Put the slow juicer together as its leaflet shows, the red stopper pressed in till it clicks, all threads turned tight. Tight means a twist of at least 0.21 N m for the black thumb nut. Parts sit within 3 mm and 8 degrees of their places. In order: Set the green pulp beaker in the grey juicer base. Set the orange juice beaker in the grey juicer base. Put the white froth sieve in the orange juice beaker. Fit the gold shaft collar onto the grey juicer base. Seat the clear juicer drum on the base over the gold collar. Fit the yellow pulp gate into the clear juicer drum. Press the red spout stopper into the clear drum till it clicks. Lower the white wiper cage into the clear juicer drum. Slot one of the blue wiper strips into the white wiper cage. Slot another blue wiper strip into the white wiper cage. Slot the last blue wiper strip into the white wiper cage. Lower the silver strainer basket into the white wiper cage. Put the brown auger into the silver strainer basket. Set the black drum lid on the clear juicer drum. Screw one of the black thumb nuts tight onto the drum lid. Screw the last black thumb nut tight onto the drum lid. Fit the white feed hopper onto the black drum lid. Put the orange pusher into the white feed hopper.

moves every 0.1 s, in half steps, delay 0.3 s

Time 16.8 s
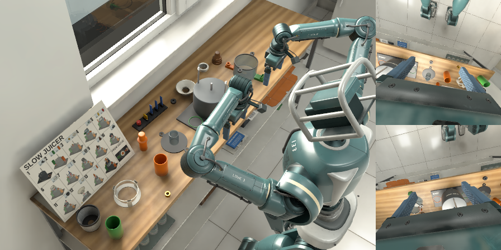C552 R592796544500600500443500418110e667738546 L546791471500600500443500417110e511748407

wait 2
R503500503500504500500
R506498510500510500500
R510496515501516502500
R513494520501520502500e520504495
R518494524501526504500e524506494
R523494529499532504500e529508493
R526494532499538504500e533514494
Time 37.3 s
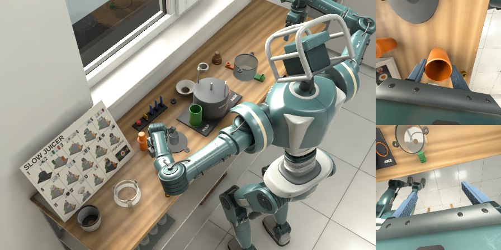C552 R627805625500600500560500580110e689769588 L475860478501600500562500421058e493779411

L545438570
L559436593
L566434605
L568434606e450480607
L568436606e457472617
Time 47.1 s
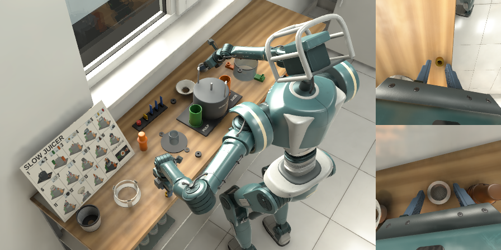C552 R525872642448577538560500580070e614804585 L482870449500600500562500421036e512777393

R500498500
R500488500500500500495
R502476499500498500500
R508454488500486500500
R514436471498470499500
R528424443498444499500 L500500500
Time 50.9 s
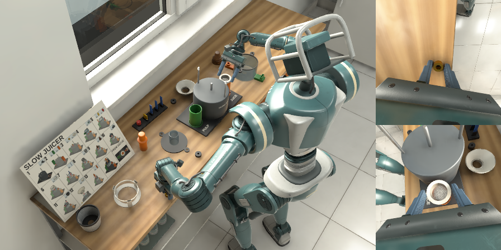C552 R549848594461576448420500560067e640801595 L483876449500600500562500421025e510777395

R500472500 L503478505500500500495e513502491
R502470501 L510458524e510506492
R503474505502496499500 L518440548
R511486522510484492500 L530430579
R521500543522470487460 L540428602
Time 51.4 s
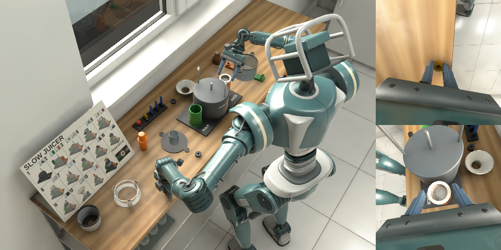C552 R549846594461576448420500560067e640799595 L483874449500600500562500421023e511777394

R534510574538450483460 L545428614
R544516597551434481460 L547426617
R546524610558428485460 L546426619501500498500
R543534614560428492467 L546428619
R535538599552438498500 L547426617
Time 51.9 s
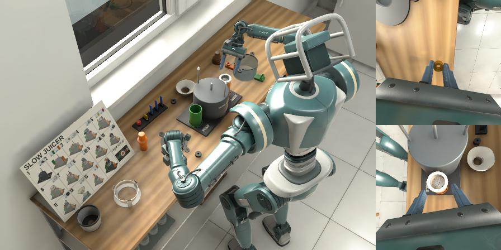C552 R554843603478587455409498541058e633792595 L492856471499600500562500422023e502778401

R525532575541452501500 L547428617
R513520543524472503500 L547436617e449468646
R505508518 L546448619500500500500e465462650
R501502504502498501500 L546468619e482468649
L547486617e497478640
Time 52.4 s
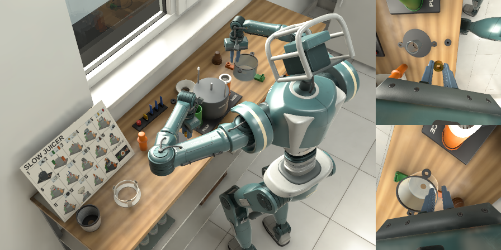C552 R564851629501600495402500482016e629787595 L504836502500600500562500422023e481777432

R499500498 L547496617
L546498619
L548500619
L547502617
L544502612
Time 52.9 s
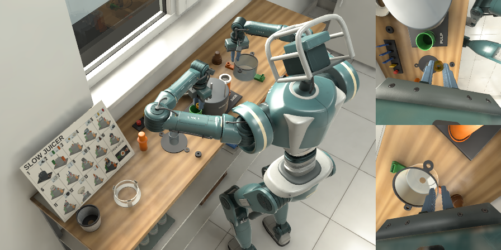C552 R565852631500600500403500478016e630787596 L516828534500600499562499422023e477769471

R500500500 L538502604
L527506576
L516510546
L505508520
L500506506
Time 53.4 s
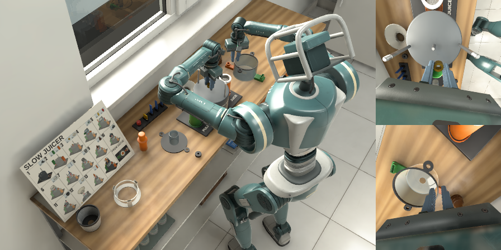C552 R565852631500600500402500478016e630787596 L528828564500600499562499422023e489769501

hold
hold
hold
hold
hold
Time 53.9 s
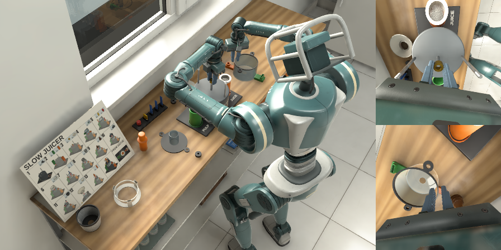C552 R565852631500600500402500478016e630787596 L531830570500600500562500422023e493770506

R502510499 L498504499
R503520497502502501500 L498510499
R503536497 L498522499
R502546499 L500532500
R502542501 L499540502e501510502
R500526500e492504498 L500540500e503512503
R500512500e496498499 L500534500
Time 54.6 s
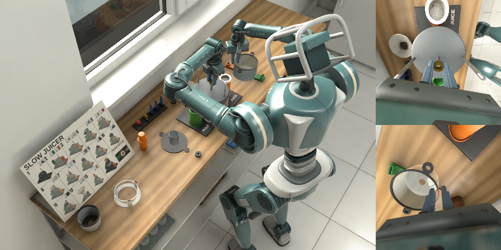C552 R565856630500600500402500479016e631789595 L530832570500600500562500422023e492772506

L500528500
L500520500
R500500500 L500510500
hold
hold
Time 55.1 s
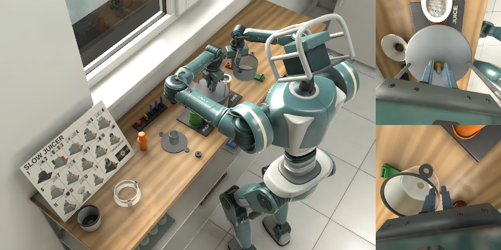C552 R566863630500600500402500479016e630792595 L530842570500600500562500422023e493775507

R500500500500500500484 L500502500500500500510
L500502500500500500509
R500500500
hold
R500498500 L500496500
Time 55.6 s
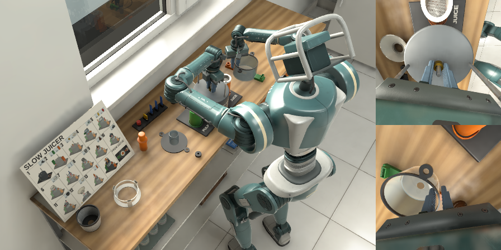C552 R566863630500600500402500479013e630792595 L530843570500600500562500422027e493776507

R500486500 L500486500
R500468500 L500470500
R500440500 L501448498
R498416499501502498500 L499436498
R494402498501506498500 L496448499
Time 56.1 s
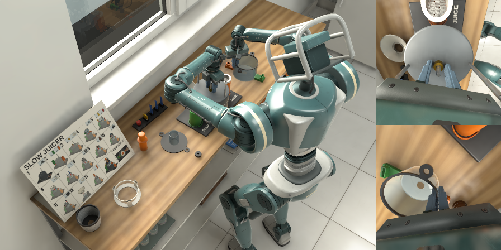C552 R566862630500600500402500479004e630791595 L530842570500600500562500421032e493775507

R483400493500512500500 L490470497499504502500
R455398483500534500500 L465488490498518501500
R425398471498556499500 L436496484498532501484
R402398456501576498500 L405500476497546503500
R397400445501588498500 L386502471498558506500
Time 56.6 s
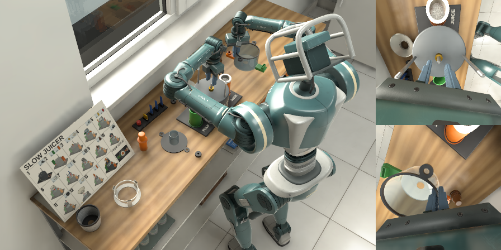C552 R564841630500600501401500483004e631781596 L529830570499600500561500421032e492770505

R409400431502592501500 L378500468498562508500
R425404417502592501500 L376500468498564508500
R445418404500594500500 L376506470500564508500e476498444
R461438394500592500500 L376516470500564506500
R476464392500586500500 L377536472500564506500
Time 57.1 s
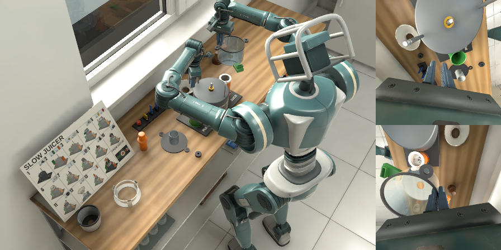C552 R540814618500600500414500551004e607768585 L504829563496600499522500402016e484771493

R488486399500576500500 L379560473502564507500
R496500431498552499500 L381578471502562507500
R498508462498528499500 L391586474502556507500
R500528485498512499500 L418588482502542507500
R501550498 L449584490503528505500
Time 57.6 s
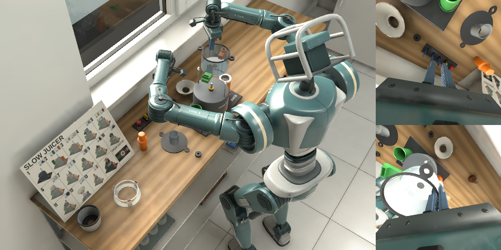C552 R530800591500600501477499597004e603760580 L471837555491600504464500407016e479774479

R501564502 L476566497501514502500
R499566502 L494546500502506501500
R500548500 L501524502
R501524498 L502510501
R500508500
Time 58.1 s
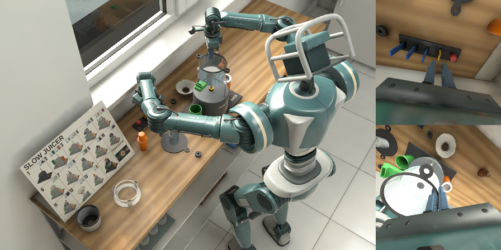C552 R530809586500600500489500599004e604765582 L452859551489599508436499424016e479784477

R500502500
hold
hold
hold
R502502501498500499500 L501506498
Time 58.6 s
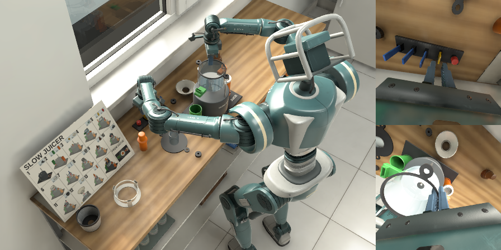C552 R530816586500600500489500599004e604768583 L452862551489599509435500424016e479786477

R502508499496500499500 L501514496500498500500
R501520498 L501528496
R500530500 L501536498
R500538500 L501532498
R500540500 L500520500
R500534500
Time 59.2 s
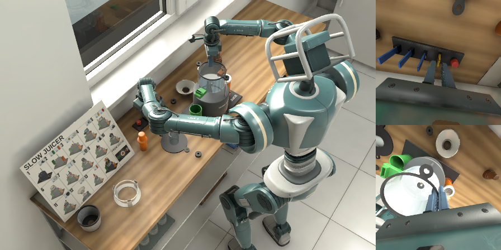C552 R530819586501600499489501599004e604770583 L452866550489599509436500424016e479787477

R502526501
R500514500 L500500500
R500506500
hold
hold
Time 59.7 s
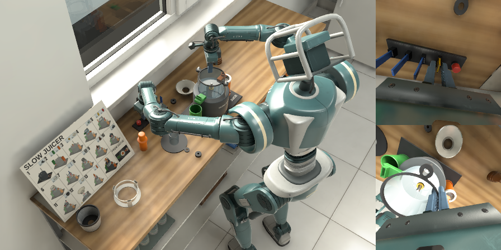C552 R530828586501600499489501599004e604774584 L452870550489599509436500424016e479789478

hold
R501500498500500500510 L500500500498500499485
R501500498500500500509
L500500500500500500500
hold
R500492500 L500494500
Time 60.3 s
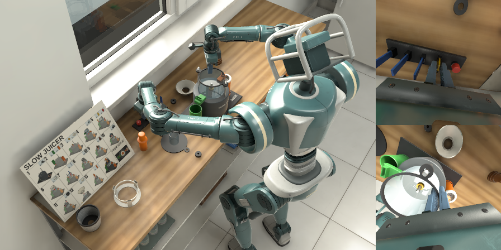C552 R530829585501600499489501599011e604775584 L452870550489599508436500423007e480789479

R500480500 L500484500
R500464500 L500466500
R500452500 L502446499
R501456502499500502500 L515430500e493464481
R502476509499504502500 L537424500e492458483
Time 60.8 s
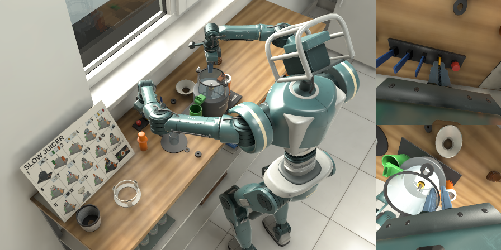C552 R530826586501600499489501599013e604774584 L452867550489599509436500423003e479789478

R504492530500512508500 L568424500500498500500
R508498562499526518500 L598424500500496500500
R514504593501538527527 L618424501
R516510614504546532500 L626424502499496498500
R517528625507550535500 L627428500
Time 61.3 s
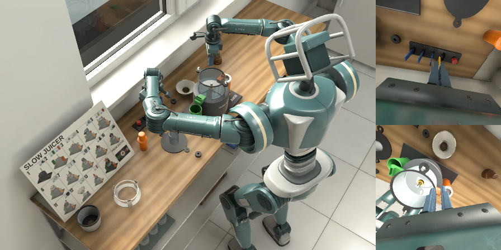C552 R530819590496600499496501600013e606770585 L463849550489599509436500423003e477780473

R518554629511552536500 L629436500499496498500
R520578632513552535500 L626452502
R520590632516550531500 L620474502500498500500e513478545
R520596632521550531500 L599492500501498498500e514480541
R522596631523550529500 L568500500501498498500e510494532
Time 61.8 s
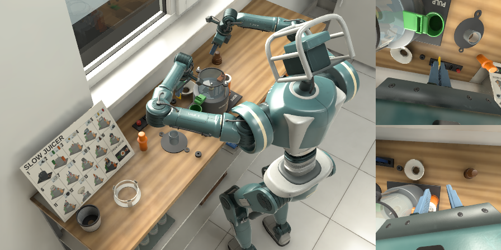C552 R535827622468594513539500592040e623776594 L496830550489599509439500421003e478772474

R523586612523544523500 L537504500e507502521
R515568583518534517500 L516508500
R507548550512520510500
R502522523507508504500 L499504502
hold
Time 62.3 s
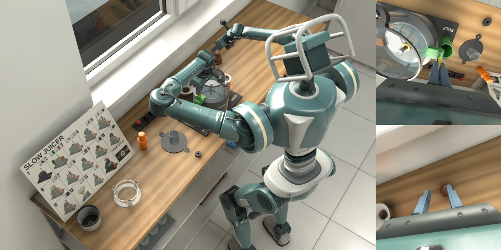C552 R541849652459581542572500569040e629791595 L515828550489599509440500420003e481768483

R500500500 L500500500
hold
hold
hold
hold
L500504500
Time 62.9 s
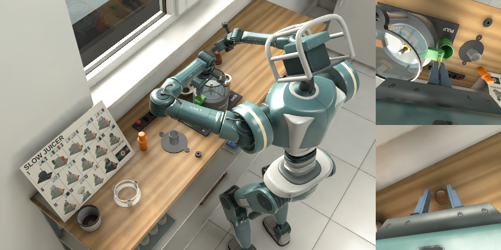C552 R543855659460576550578500563040e627795593 L516829550489599509440501420003e481769484

L498508499498498499500
L500518500
L500524500
L500522500
L500514500
L500508500
L500506500
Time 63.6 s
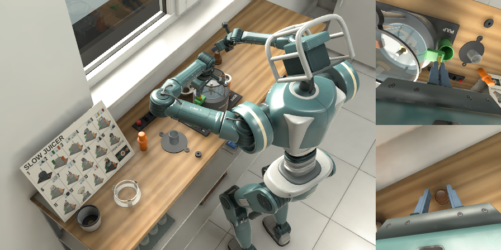C552 R543855659460576550578500563040e627795593 L515832551489599508441500419003e481770484

hold
L500500500
hold
hold
L500500500501500498510
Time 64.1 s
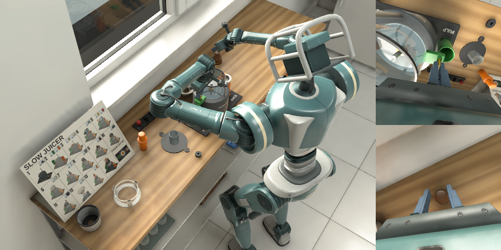C552 R542855659460576550578500563040e627795593 L515834551489599508441500419003e481771484

hold
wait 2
L500492500
L500480500
L500466500
L500456500
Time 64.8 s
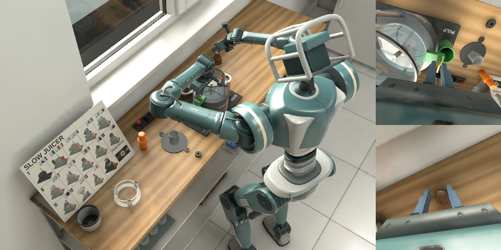C552 R542855659460576550578500563040e627795593 L515834551490599508441501419013e480772484

L490462497
L474482497500498500500
L446500493500494500519
L411512490500490500500
L387522488500488500500
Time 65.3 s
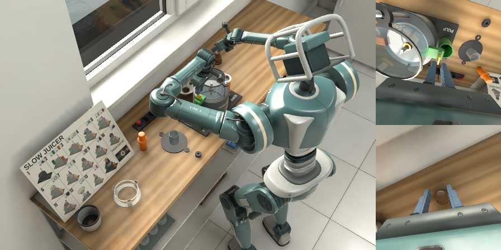C552 R543855659460576550578500563040e627795593 L515826550490599509441501419013e481768483

L377532487500488500500e490510454
L375536486499488502500e492512461
L375536486499486502500e494520469
L376536484500486500500e497518482
L374538484500486500500
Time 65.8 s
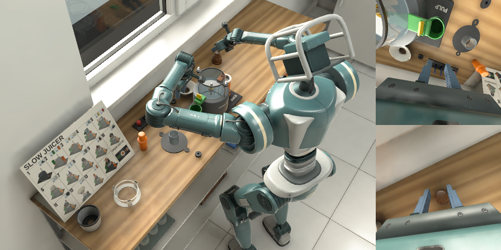C552 R542855658460576550578500563040e627795593 L491830548490599507448501415032e477771472

L379534487501488502500
L391532489501490502500
L417526492499492502500
R500502500 L450516494500494500500
L478506498
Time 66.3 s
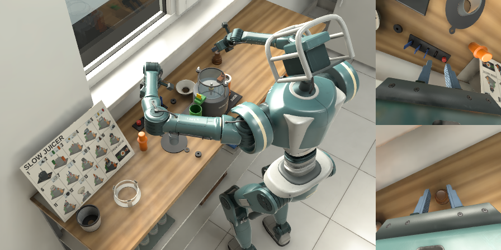C552 R542855659460576550578500563040e627795593 L458840544489599506459500409032e477776468

hold
hold
L501500502
hold
hold
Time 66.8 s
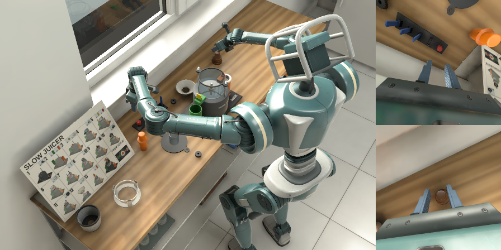C552 R542855659460576550578500563040e627795593 L445844542488599505463500407032e477778470

hold
L500508500501500502500
L501518498
L499534496499498502500
L499546498
L500554500
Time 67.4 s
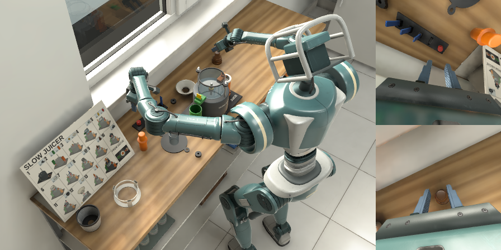C552 R542855659460576550578500563040e627795593 L445845542487599506463501407032e477778470

L502556501
L500556500
L500556500
L500556500
L500550500
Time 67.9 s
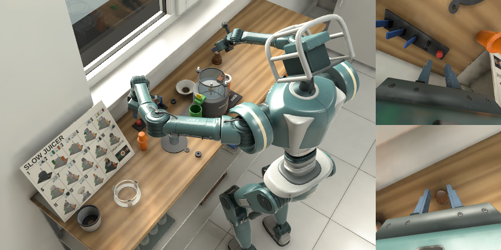C552 R542855658460576550578500563040e627795593 L445858542487599505463500407032e477783471

L500538500
L500524500500500500468
L500510500
hold
L500500500
